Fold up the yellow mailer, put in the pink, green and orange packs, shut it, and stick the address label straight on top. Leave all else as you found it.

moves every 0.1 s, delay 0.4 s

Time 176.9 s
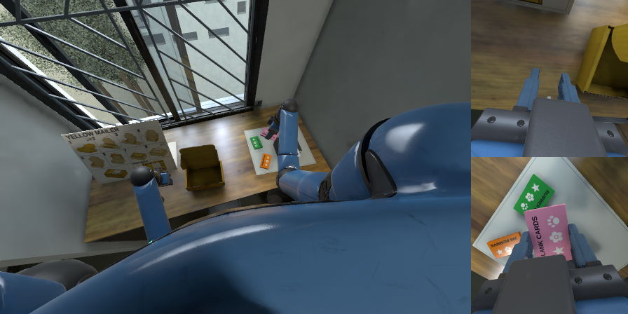C563 R542689382482598510547500588057e545645298 L412692315496598521598500517032e441650229

R467503459500512501500
R467504460500511500500
R467504460500511501500
R468503460500512501500
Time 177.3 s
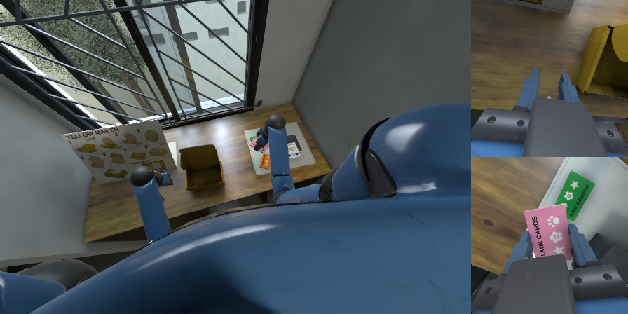C563 R529691366484598513561499579057e541650278 L412691315496598521598500517032e441650229

R468503460499512501500
R467503461499512501500
R462503466500512500500
R457502474500511500500
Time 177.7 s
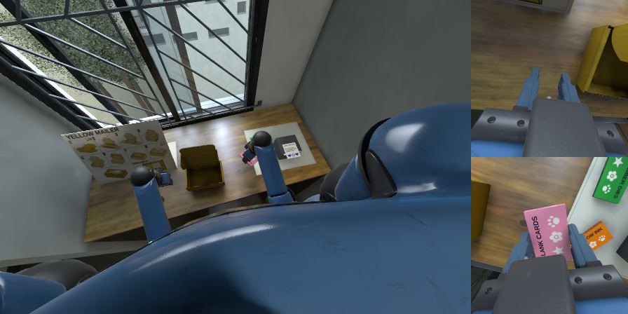C562 R512692347487598516576499565057e543651262 L412692315496598521598500517032e441650229

R452501482499511501500
R449500488499512501500
R447500491499512501500
R447500492499512501500
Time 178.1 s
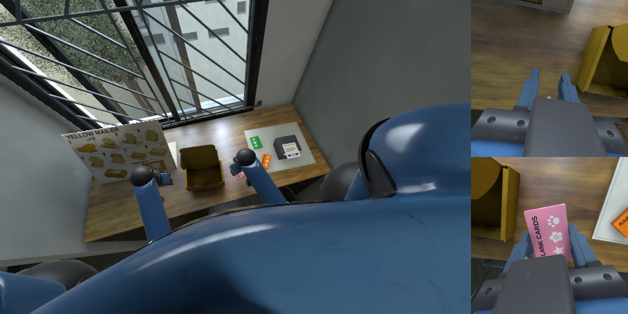C562 R497694330490598519587499550057e550650256 L411691315496598521598500517032e441650230

R449501500499512500500
R452504511500511500500
R467503512500508501500
R486501506
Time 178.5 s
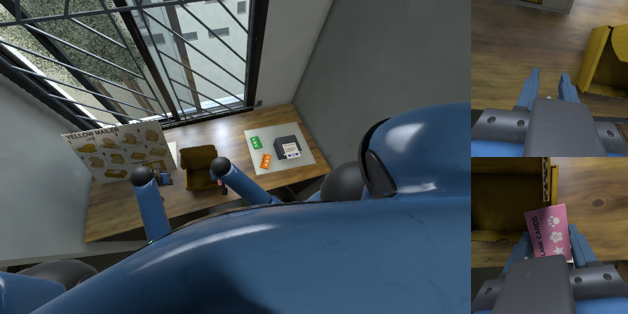C563 R475694324493598520594500533057e543651266 L412691315496598521598500517032e441650229

hold
hold
R501499499
hold
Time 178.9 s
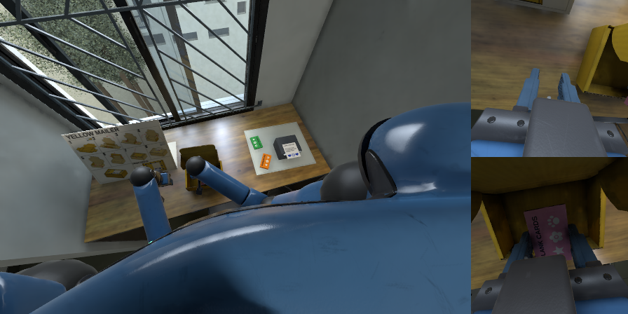C562 R457695326497598521598499519057e527649275 L412691315496598521598500517032e441650229

R499504502
R498517507
R498529510500501500500
R499535506
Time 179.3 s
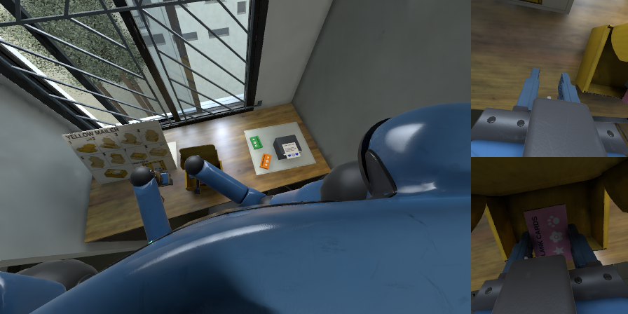C562 R455695327496598521599500517057e526649275 L411691315496598521598500517032e441650229

R500533502500501500500
R500523500
R500512499500500501513
hold
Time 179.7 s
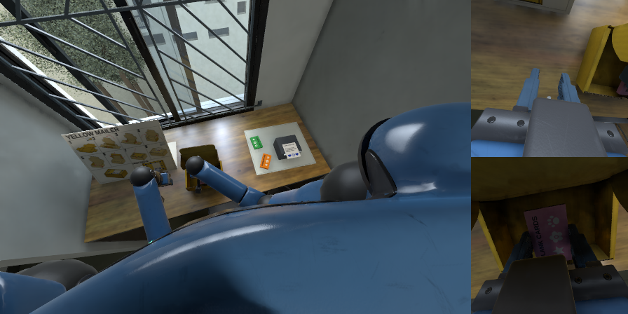C563 R455703329497598520599500517057e525648276 L412692315496598521598500517032e441650229

R501501500
hold
hold
hold
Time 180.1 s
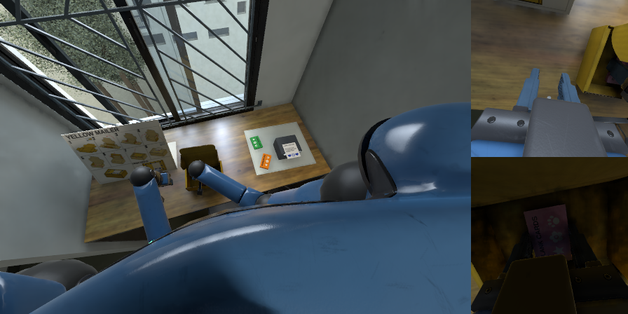C563 R454713330497598520599500516057e525648277 L412692315496598521598500517032e441650229

R501480496
R503461491500500500509
R512459486
R524465484500499499500
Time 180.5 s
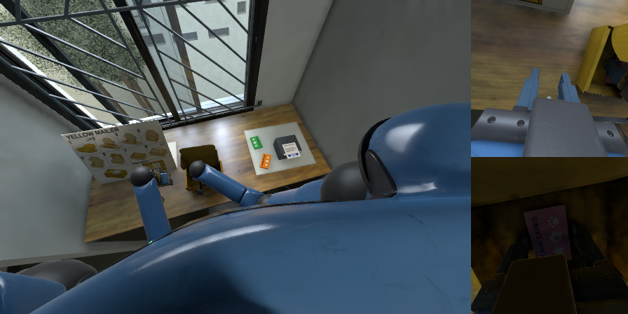C563 R455714330496598520599501516070e525648277 L412692315496598521598500517032e441650229

R537477491
R546489500500498500500
R549496505
R549499508500499499500
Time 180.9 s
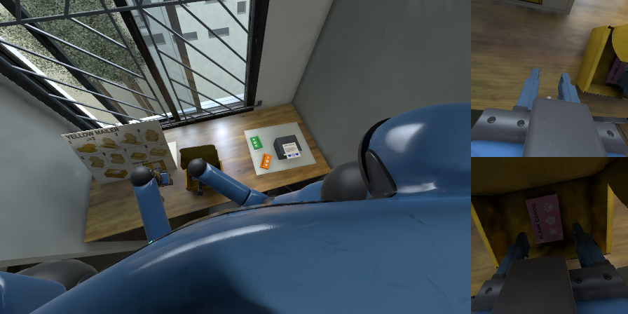C563 R458699325496598520599501516071e528649274 L412692315496598521598500517032e441650229

R548501512500499499500
R547501515501498499500
R542502523
R536504533500499500500
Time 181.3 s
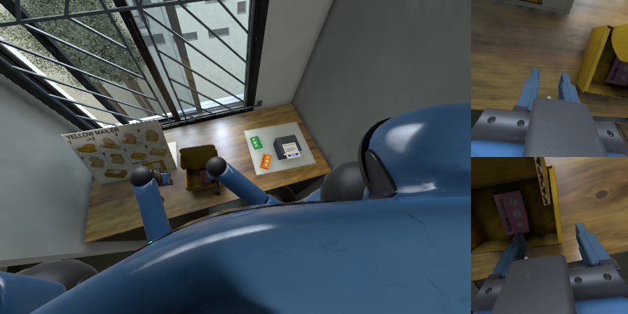C563 R478694325495598520598501519079e542651266 L411691315496598521598500517032e441650229

R530505540500499500500
R525505544501499499500
R524506544501498499500
R524506544
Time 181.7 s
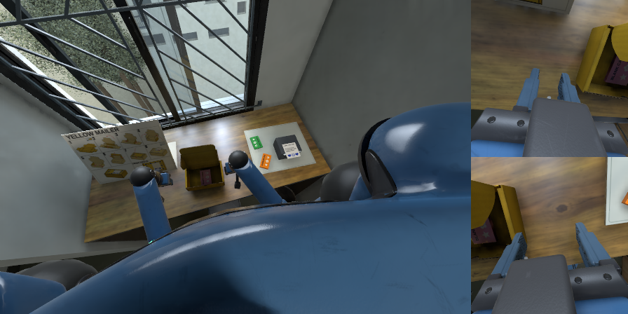C562 R495695331495598521598500521079e548650259 L411691315496598521598500517032e441650230

R524505544500499499500
R525505544500499499500
R524505544501499499500
R524505545501498500500
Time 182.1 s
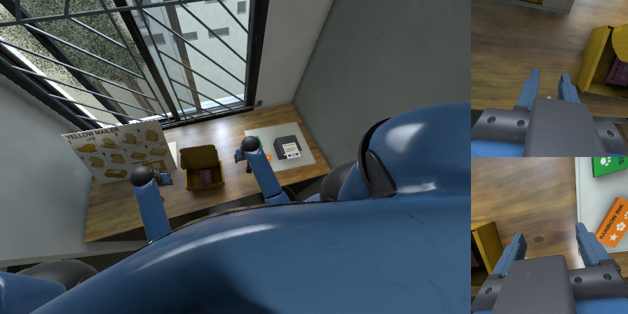C563 R508698349494598520597501523079e543651265 L412692315496598521598500517032e441650229

R524505545
R523505541500499499500
R514502524
R504500508
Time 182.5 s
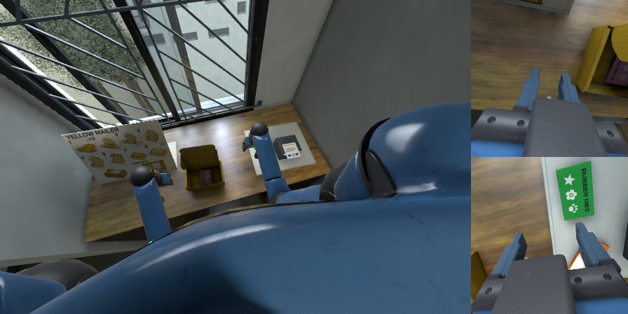C563 R520701371494598520597500525079e539650279 L412691315496598521598500517032e441650229

R500499501501500500500
hold
R500501499
R501512500
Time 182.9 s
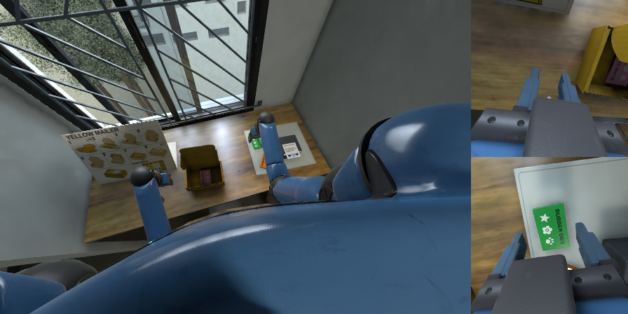C563 R528702384494598519596500527079e539646293 L411692315496598521598500517032e441650229

R503522500500499500500
R503522501
R501518500
R500510500
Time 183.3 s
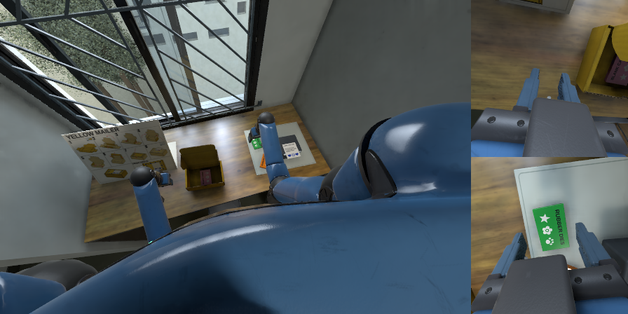C562 R528703385494598520596500527079e539646293 L412691315496598521598500517032e441650230

hold
R500500500500500500469
hold
hold
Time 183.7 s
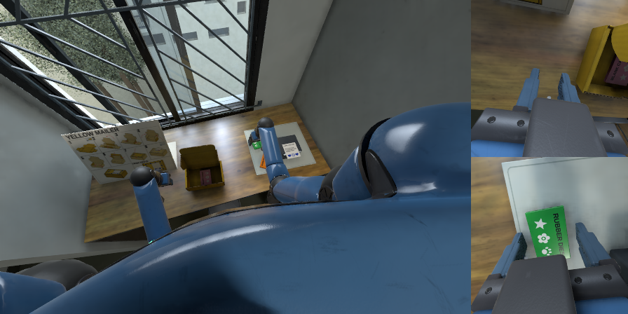C563 R528712384494598520596500528079e539646293 L412691315496598521598500517032e441650229

hold
hold
hold
hold
R500500499500500500491
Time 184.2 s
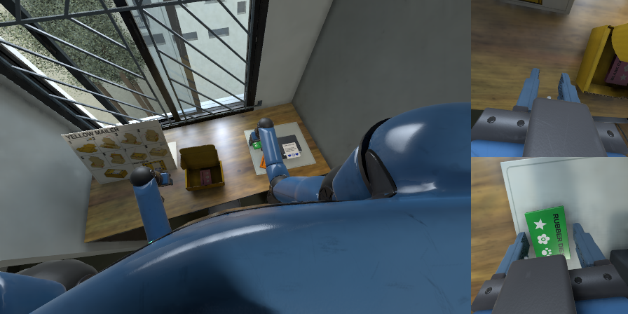C563 R529712385494598520596500528070e540646294 L412692315496598521598500517032e441650229

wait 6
R497479495
R493462487500501500500
R486467473500502500500
R478482461500502500500
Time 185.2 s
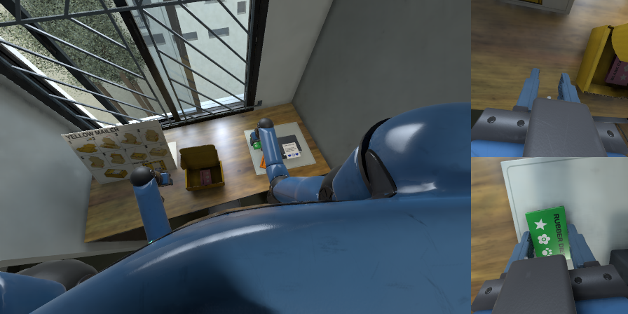C563 R529712384494598520596500528054e540646293 L412692315496598521598500517032e441650229

R475490455500502500500
R475493454
R475494453500501500500
R475494454499502501500
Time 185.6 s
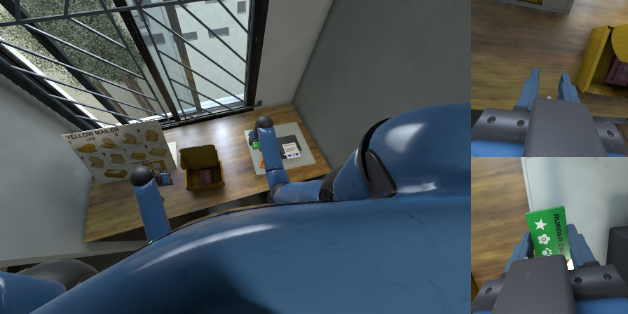C563 R525701378494598521596500526054e539648287 L412692315496598521598500517032e441650229

R475494454499502501500
R474495454
R473495454500501500500
R472494456500502500500
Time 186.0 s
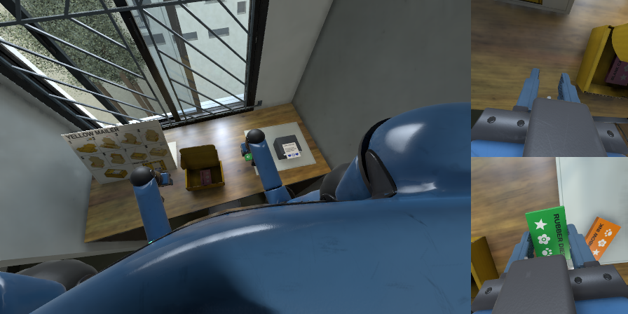C562 R514697358496598521597499524054e541650271 L412692315496598521598500517032e441650229

R466495463
R458497471499501501500
R452499481499502501500
R448500488
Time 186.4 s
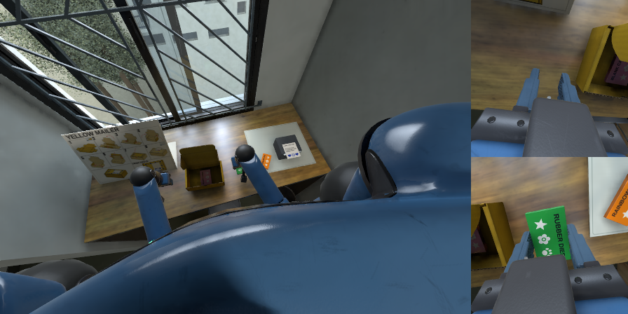C562 R501695336496598521598499521054e547650259 L412691315496598521598500517032e441650229

R446500491499501501500
R446500494500502501500
R449502503
R454503511500501501500
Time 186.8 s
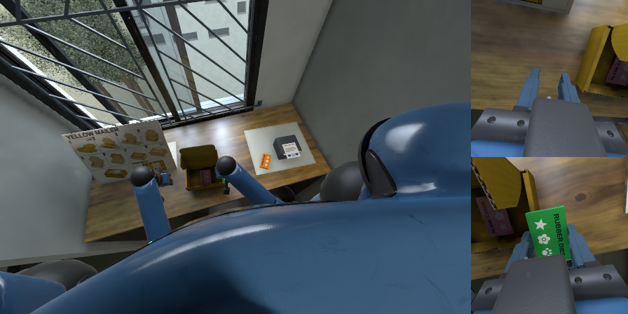C562 R482694325497598521598499518054e547650262 L411691315496598521598500517032e441650229

R472502510499501501500
R490500504
hold
hold
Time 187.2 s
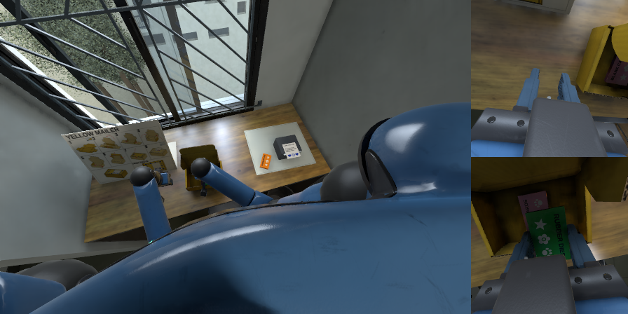C562 R460695325497598521599499516054e532650272 L412691315496598521598500517032e441650229

hold
hold
R499513504
R498525508
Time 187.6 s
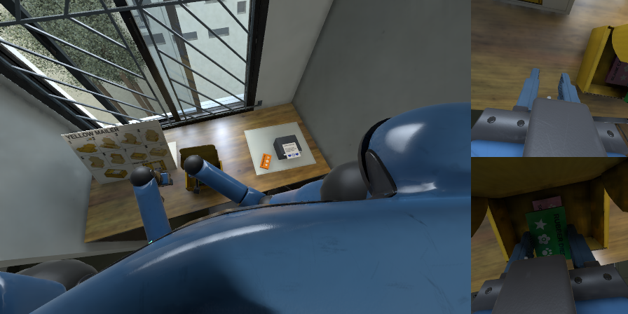C563 R455695327496598521599500516054e526649275 L412692315496598521598500517032e441650229

R499529506
R500529502
R501522500
R500512500501500500513
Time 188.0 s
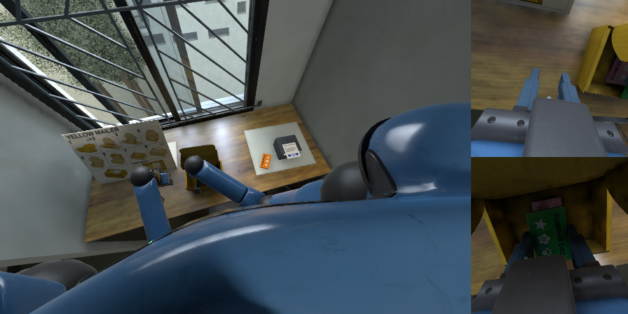C562 R455699328497598521599500516054e526649276 L412692315496598521598500517032e441650229

R500505500
R500501500500500500500
R500500500
hold
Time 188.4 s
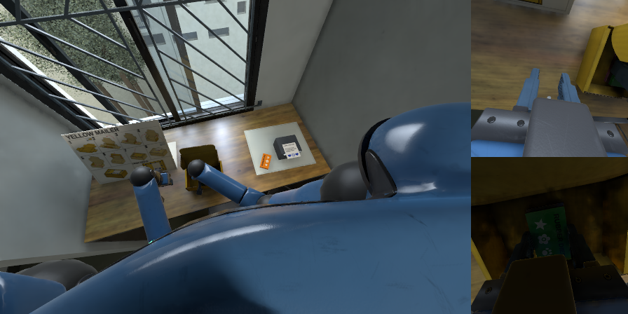C563 R455710329497598521599500515054e525648276 L412691315496598521598500517032e441650229

hold
hold
hold
R501480496
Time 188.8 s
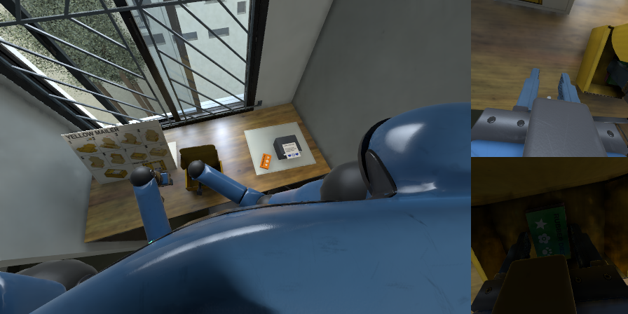C563 R455711329497598521599500515067e525648276 L412692315496598521598500517032e441650229

R504462491500501500507
R517462486500503500500
R532471483500506500500
R544483491500508500500
R551493502500508499500
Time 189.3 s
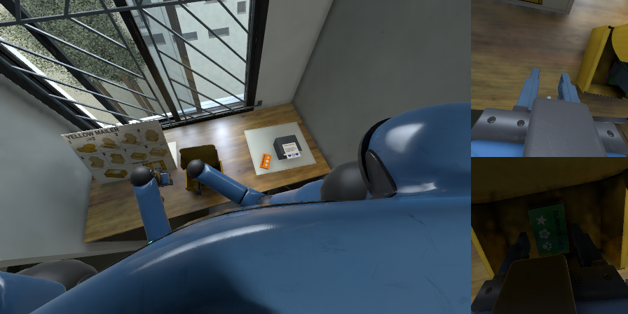C563 R455707328497598521599500515067e526649276 L412692315496598521598500517032e441650229

R554499507499508499500
R554501509500508499500
R553502512500508499500
R551502515500508500500
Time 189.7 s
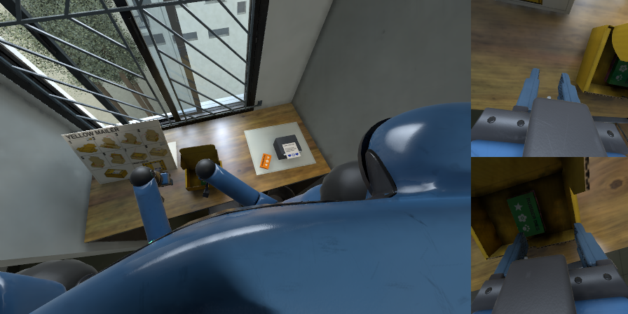C562 R470694324498598522600501506074e536650270 L412691315496598521598500517032e441650230

R550504519500508500500
R549507524501508499500
R548508526501508499500
R546508527500508499500
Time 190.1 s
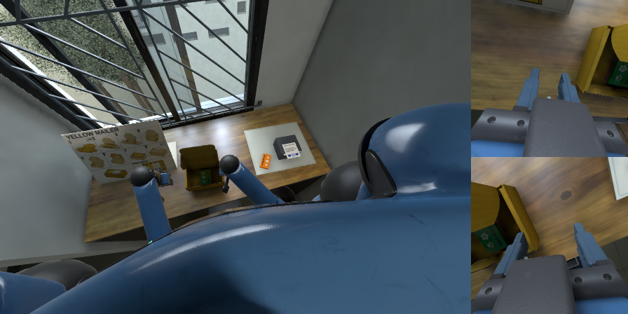C563 R493694328501598521600500494074e548650261 L412692315496598521598500517032e441650229

R546509527500508499500
R546508528501508499500
R546508528501508499500
R543507526500507499500
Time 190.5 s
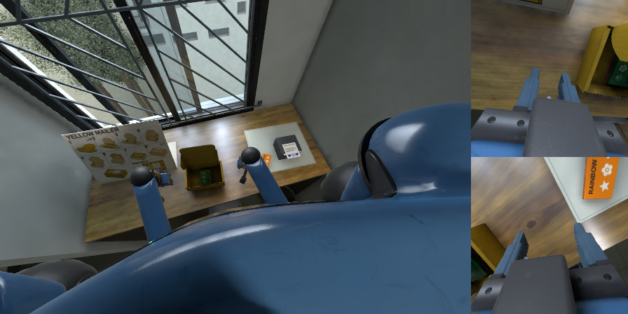C562 R514697338503598521598501482074e548650255 L412691315496598521598500517032e441650229

R527504516500504499500
R510501506
hold
hold
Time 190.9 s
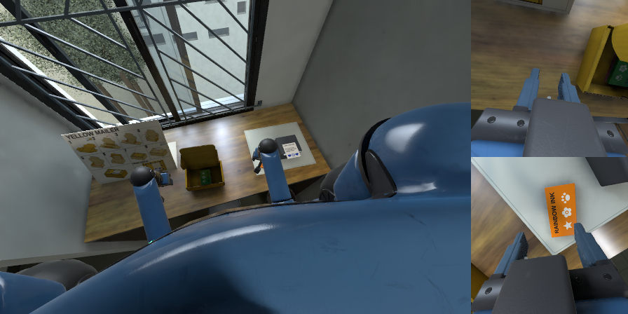C562 R534701349506598520596501471074e544650258 L412691315496598521598500517032e441650229

hold
hold
R502513501
R503525501
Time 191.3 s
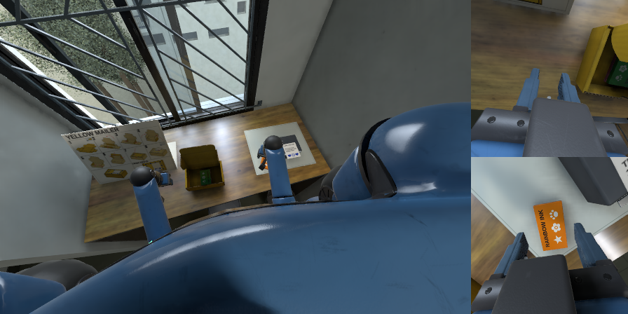C563 R539702352507598520595500469074e543650261 L412692315496598521598500517032e441650229

R503525500
R501518500
R500509500
hold
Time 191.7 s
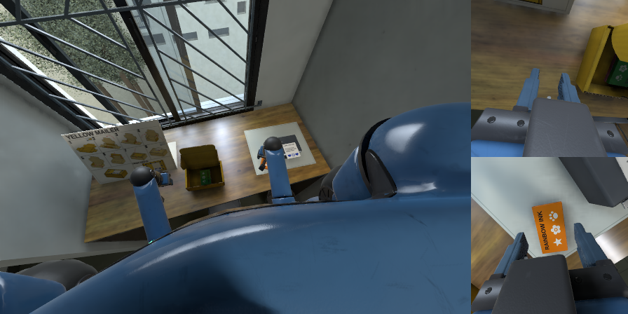C563 R540706352507598520595500469074e543650261 L412692315496598521598500517032e441650229

R500500500
R500500500500500500469
hold
hold
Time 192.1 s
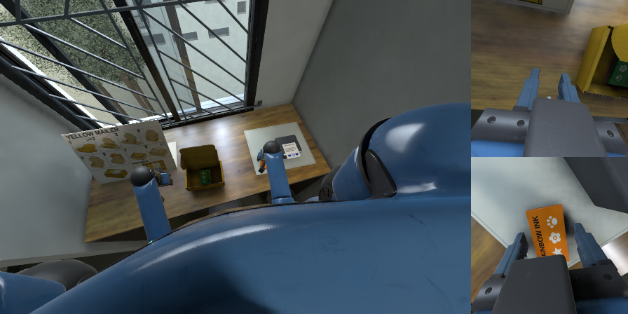C563 R540712352507598520595500469074e543650261 L412691315496598521598500517032e441650229

hold
hold
hold
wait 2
R495480497500497500492 L499495501500508502468
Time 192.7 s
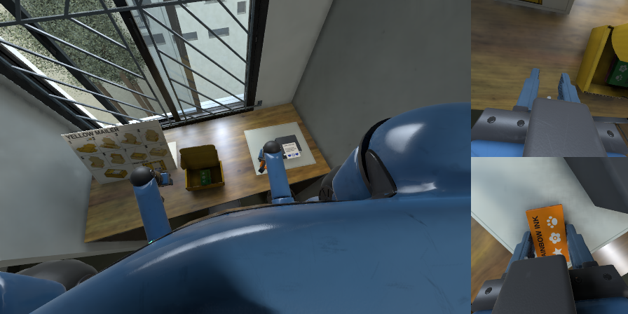C563 R540712352507598520595500469051e543650261 L412692315496598521598500517032e441650229

R488462493500495500500 L499491502500516504500
R476467485500494500500 L499489502500518505500
R464480478500493500500 L499489502500518505500
R457488474500493500500 L498489502500518505500
R455491474500493501500 L498489502500518505500
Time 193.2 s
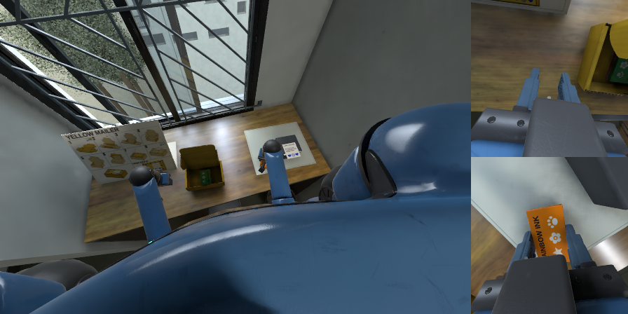C563 R539709352506598520596500471048e543650260 L411691315496598521599501512032e441650229

R456493474499493501500 L499489503500518505500
R456493474499493501500 L499489503500518505500
R455493474500493501500 L499489502500518505500
R454493475500493501500 L499489502500518505500
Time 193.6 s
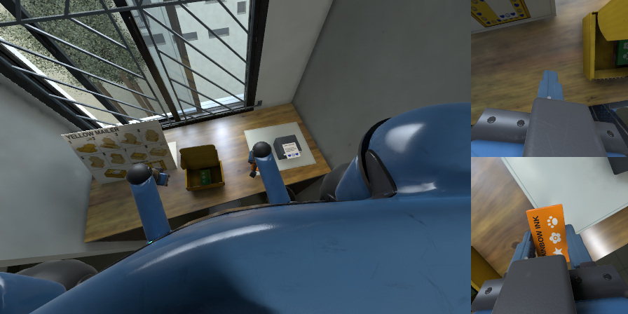C562 R522698342505598522598499481048e546650255 L411685316495597522598510481000e440651231

R452494479499493501500 L499489502500518505500
R451496484499492501500 L499490502500518504500
R449498488499493500500 L498490503500518504500
R448500490499493500500 L498489503500518505500
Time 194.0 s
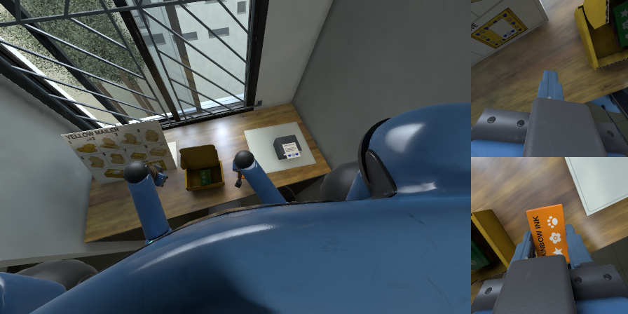C563 R503695331503598522600499492048e550650255 L410680317493597524588517455000e440651232

R448500492500493501500 L499489503500517505500
R449500495500493501500 L499489502500517505500
R450502503500493501500 L499489502500518505500
R455504511500493501500 L499489502500518505500
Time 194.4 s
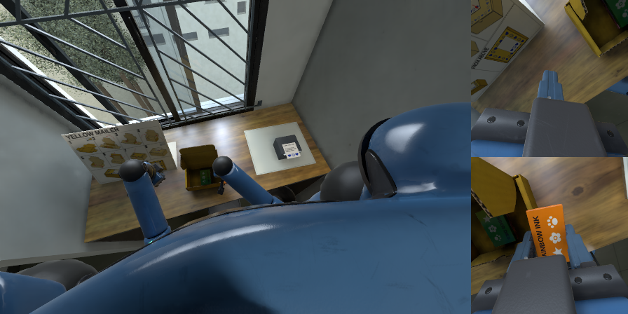C562 R481693325500598521600499502048e545650264 L410676318494596526570523432000e439651234

R473503510 L499489502500518504500
R490500504 L499489503500518504500
L500489503501518505500
L501490501500517505500
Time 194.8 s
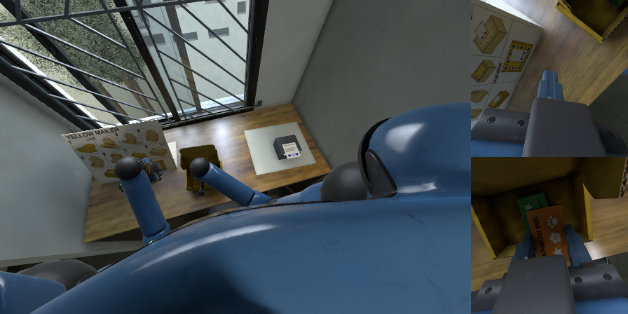C562 R462694324498598522599499511048e531650272 L409671319493596528550527418000e438651236

L500494500500510503500
hold
R500500500
hold
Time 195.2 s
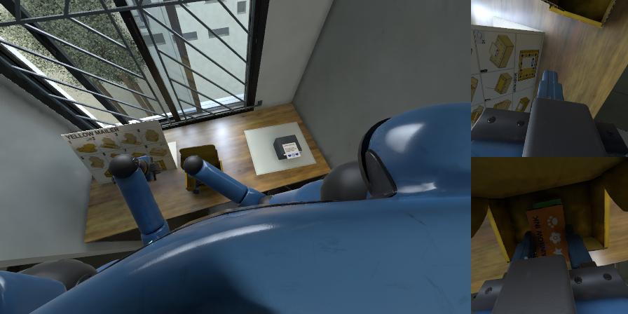C563 R455695327497598521599500515048e526649275 L409667320495595530523530408000e438650238

R500503501
R500521504 L501499500
R499537507
R499531506500499500500
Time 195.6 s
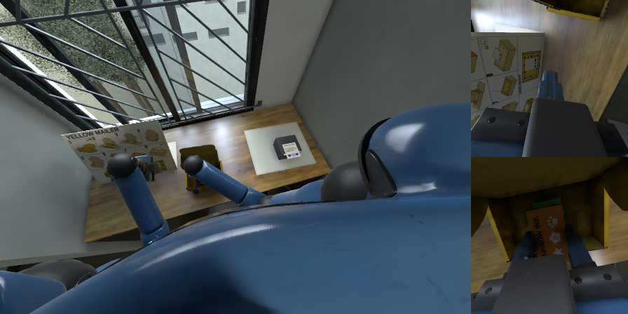C563 R455695327497598521599500515048e526649275 L409665321495595531514531406000e437650239

R499516503500499500514
R500506500
R500501499
hold
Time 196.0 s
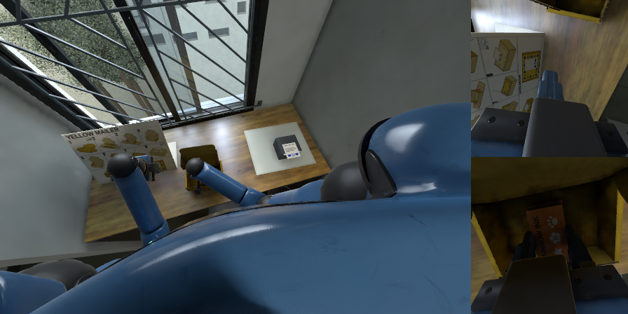C562 R455706329497598521599500515048e525648276 L409665321495595531514531406000e437650239

hold
hold
hold
hold
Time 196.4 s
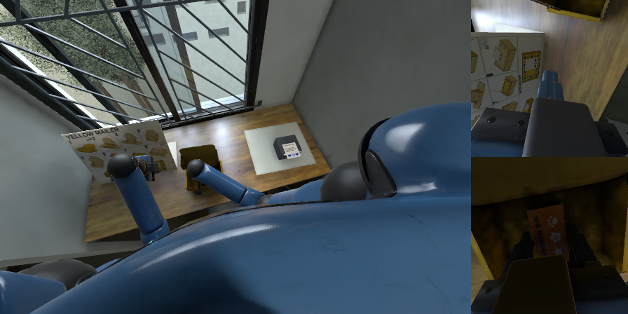C562 R454708329497598521599500516062e525648276 L409665321495595531515531406000e437650239

R501480496
R504463492500500500460
R517467486500500500460
R532479483500500500460
R543489491
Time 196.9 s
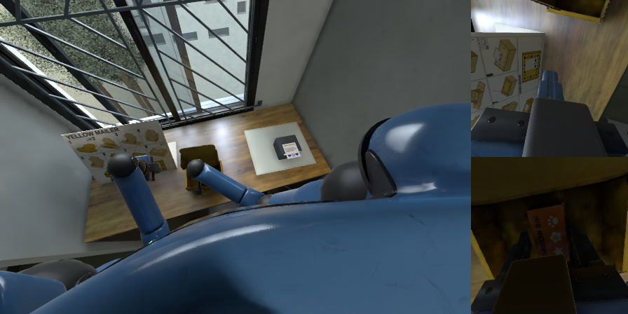C563 R454708329497598521599500516062e525648276 L409665321495595531515531406000e437650239

R548496501
R549499507499501499460
R548500508500500499468 L502498502
R548500508 L513492512501500500500
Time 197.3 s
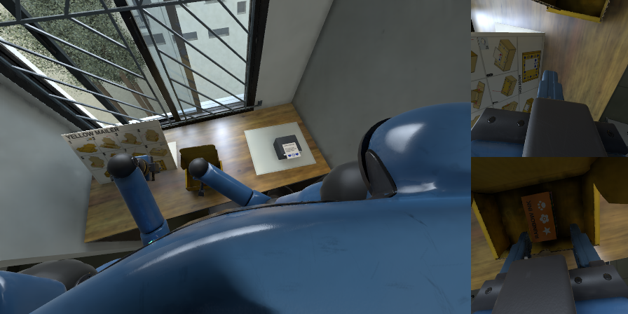C563 R462695324496598521599500516061e533650272 L409665321495595531515531406000e438650239

R544501509500500501500 L527485523502500501500
R522503516496500507500 L534482528503500501500
R498504523493499513500 L535482529504500500500
R486504527492498516500 L536486527503500499500
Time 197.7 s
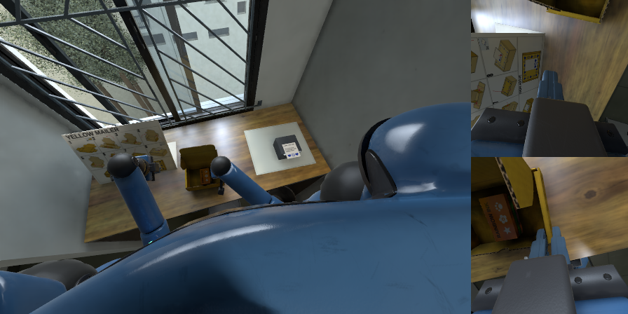C563 R483694325496598521599500516003e545650263 L409665321495595531515531406000e437650239

R484504527492498516500 L539491524502500499500
R484504526493498517500 L542495520
R485503526493498517500 L544497516501501499500
R487502526492498517500 L545499515
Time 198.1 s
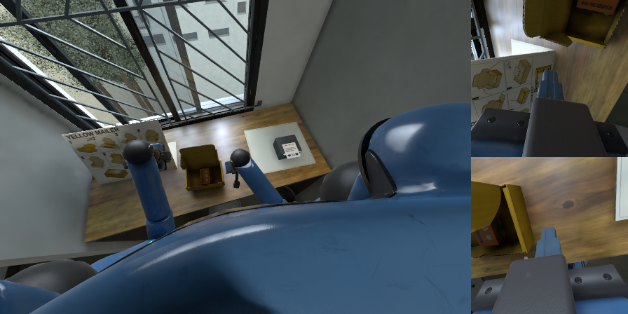C562 R492695332486598515598512516000e547650260 L423658332494594535514535408000e437650248

R486502526492499517500 L545500515500500499500
R486503526492499517500 L545500516
R487502524493498515500 L542500515499500499500
R492500515496499509500 L525500509
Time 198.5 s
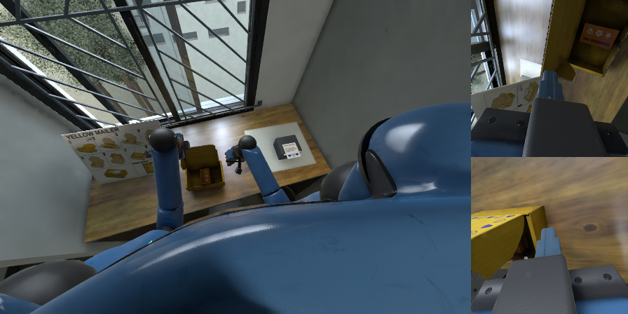C563 R486697344461592503591538516000e541651269 L442655341495593537514537408000e441648255

L508499502
R500499499500500501500
hold
hold
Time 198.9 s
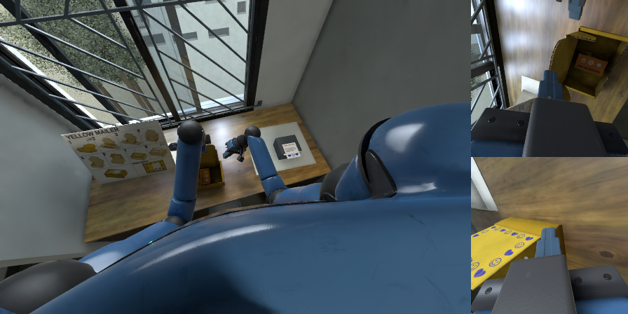C563 R480698355439579491578562513000e537649283 L461655347495593536515536408000e447646263

R487516494 L500506500498500500500
R476531489 L500511499496500500500
R480527489 L501509492
R489514493 L502505484499500500500
